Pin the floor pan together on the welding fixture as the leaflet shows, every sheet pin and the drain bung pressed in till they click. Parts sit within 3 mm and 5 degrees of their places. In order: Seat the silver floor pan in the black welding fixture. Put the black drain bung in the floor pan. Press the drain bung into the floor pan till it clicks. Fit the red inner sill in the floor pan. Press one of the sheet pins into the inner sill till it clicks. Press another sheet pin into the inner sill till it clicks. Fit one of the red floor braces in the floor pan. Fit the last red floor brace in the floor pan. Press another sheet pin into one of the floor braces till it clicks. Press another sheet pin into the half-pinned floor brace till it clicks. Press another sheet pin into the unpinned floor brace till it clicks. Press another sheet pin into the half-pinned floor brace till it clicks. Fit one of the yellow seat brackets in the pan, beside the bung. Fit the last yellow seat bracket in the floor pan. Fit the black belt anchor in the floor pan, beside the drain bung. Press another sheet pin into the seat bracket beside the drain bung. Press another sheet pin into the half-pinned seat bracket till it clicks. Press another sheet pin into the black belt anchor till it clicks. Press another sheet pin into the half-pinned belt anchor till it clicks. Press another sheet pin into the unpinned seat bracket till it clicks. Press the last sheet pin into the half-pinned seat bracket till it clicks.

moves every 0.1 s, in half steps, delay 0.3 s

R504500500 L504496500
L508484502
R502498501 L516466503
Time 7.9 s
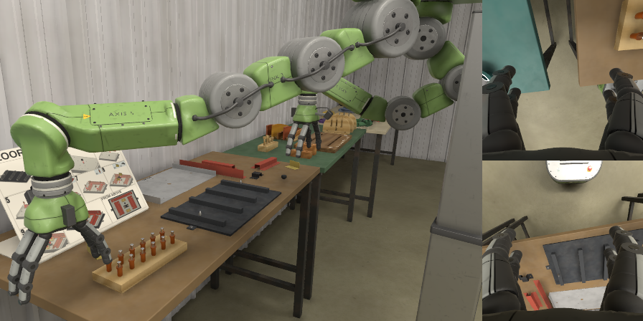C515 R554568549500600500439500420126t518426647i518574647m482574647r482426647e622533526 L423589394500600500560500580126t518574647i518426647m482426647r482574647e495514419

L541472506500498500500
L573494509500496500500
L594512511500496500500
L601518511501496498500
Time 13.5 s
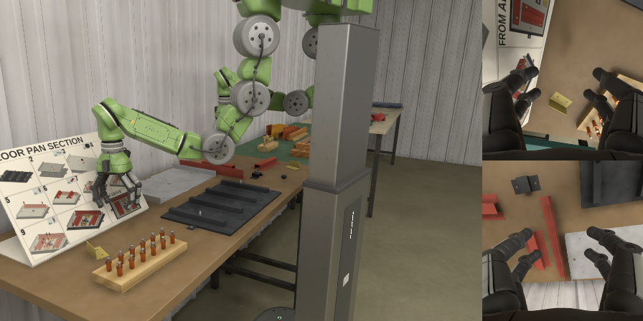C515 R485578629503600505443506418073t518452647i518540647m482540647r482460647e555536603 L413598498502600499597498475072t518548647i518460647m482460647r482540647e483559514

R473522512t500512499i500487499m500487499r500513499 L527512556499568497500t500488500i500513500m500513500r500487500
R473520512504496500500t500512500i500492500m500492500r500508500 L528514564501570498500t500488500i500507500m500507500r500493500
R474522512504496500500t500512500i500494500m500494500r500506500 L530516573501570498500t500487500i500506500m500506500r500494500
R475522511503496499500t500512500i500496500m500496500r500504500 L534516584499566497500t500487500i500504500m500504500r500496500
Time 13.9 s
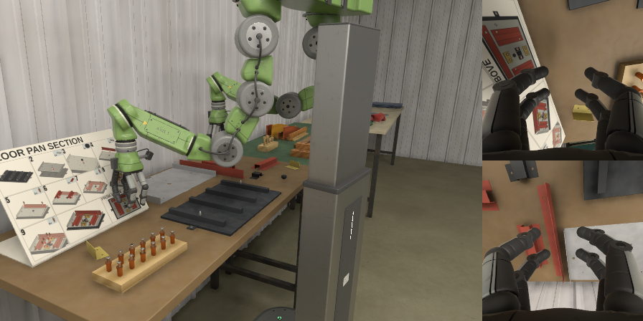C515 R478584632506600508445510417043t518465647i518524647m482524647r482476647e546539605 L419600511501600496566496425042t518534647i518476647m482476647r482524647e491562518

R475522511503496499500t500504499i500493498m500493498r500507498 L535512596498556499500t500492497i500514495m500514495r500486495
R474522512504496500500t500513495i500478491m500478491r500522491 L534508602498544499500t500498500i500502500m500502500r500498500
R474522512504496500500t500504500i500499500m500499500r500501500 L528504606496532498500t500498500
R474522512504496500500t500509498i500491497m500491497r500509497 L520502609495524497500i500495502m500495502r500505502
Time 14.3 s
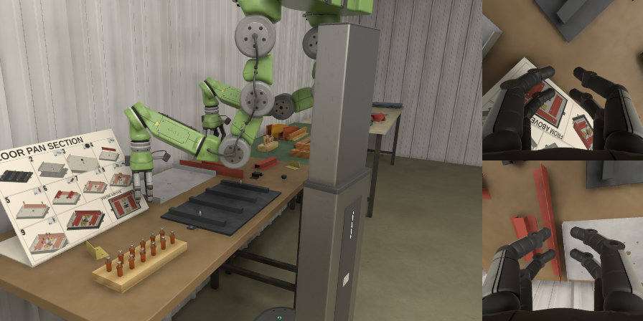C515 R472588634507599510448513416024t518479647i518518647m482518647r482482647e542540606 L425603526501600495528495404022t518520647i518482647m482482647r482518647e497563521

R473522512504496500500t500498503i500511505m500510504r500490504 L507500609494522499500
R473522510503496499500i500508502 L492498609491524500500
R473520510503496499500t500496502i500509503 L467496599491530500500
R475522511504496500500 L443494590491536500500
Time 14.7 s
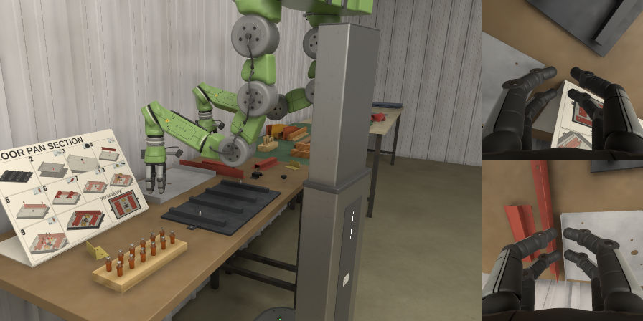C515 R466594637508599514450516415005t518487645i518508644m482508644r482492644e536540607 L429605549500600490504490401017t518517646i518484647m482484647r482516647e498563524

R475522511504496500500 L422490572493538501500
R478520510503496499500 L409488553495536502500
R484518506 L401486529497534503500
R490518502502498501500 L399488508498530504500
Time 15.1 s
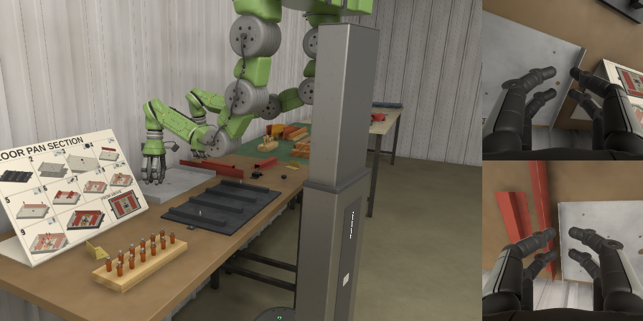C515 R460599639510598516453519414018t518483647i518517647m482516647r482484647e529540609 L420604569497598482480482404017t518517646i518483647m482483647r482517647e486560536

R497516501 L418500497500520504500
R500512500 L442510491501512503500
L471510491501506503500
hold
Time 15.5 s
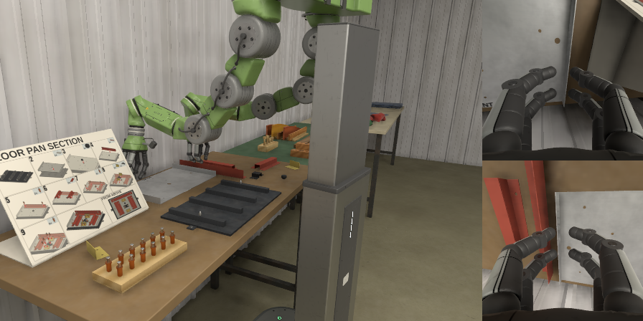C515 R456604641510598518455520413018t518483647i518517647m482517647r482483647e525540609 L397603575492598481457479412018t518517646i518483647m482483647r482517647e468550546

hold
L503496499
hold
hold
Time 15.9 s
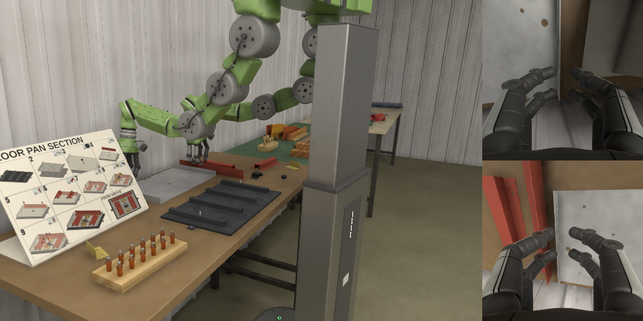C515 R456605641510598518455520413018t518483647i518517647m482517647r482483647e525541609 L393605574491598481455479413018t518517646i518483647m482483647r482517647e466548546

hold
R504498500 L504496500
L504496500
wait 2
L500522500500502500500
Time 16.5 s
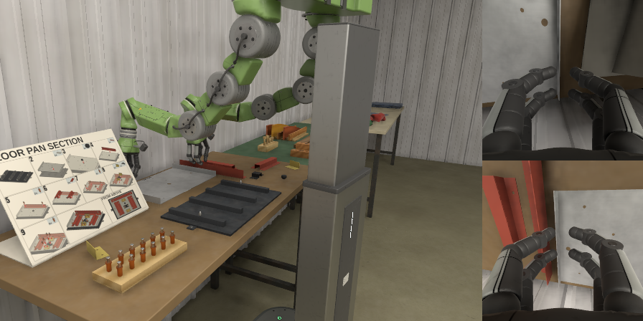C515 R456605641510598518455520413018t518483647i518517647m482517647r482483647e525541609 L393604574490598481455479413018t518517646i518483647m482483647r482517647e466548546

L497544501
L500544500
L503534499502500501500
L503526499
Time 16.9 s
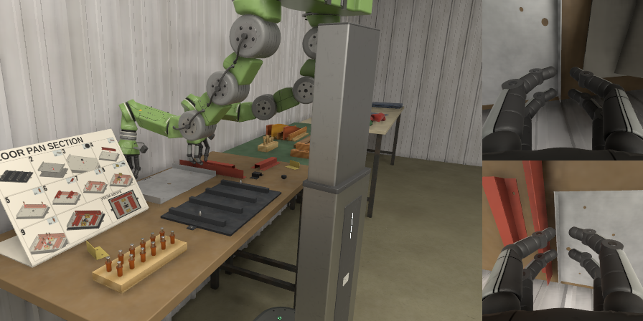C515 R456605641510598518455520413018t518483647i518517647m482517647r482483647e525541609 L393609574491598481454479414017t518517646i518483647m482483647r482517647e465548546

L503520499
L504510500
hold
hold
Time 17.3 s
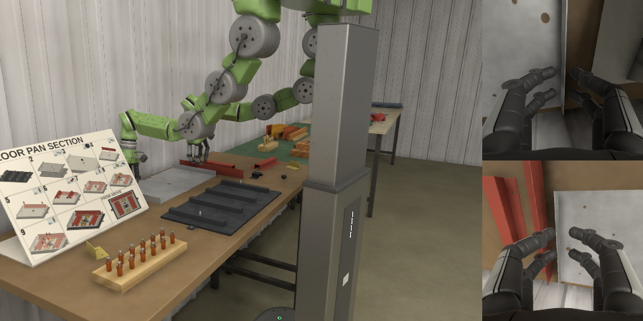C515 R456605641510598518455520413018t518483647i518517647m482517647r482483647e525541609 L393616574491598482454480413017t518517646i518483647m482483647r482517647e465548546

L502498501t500498500i500503500m500503500r500497500
Lt500495500i500505500m500505500r500495500
Li500505500m500505500r500495500
Lt500495500i500505500m500505500r500495500
Lt500495500i500505500m500505500r500495500
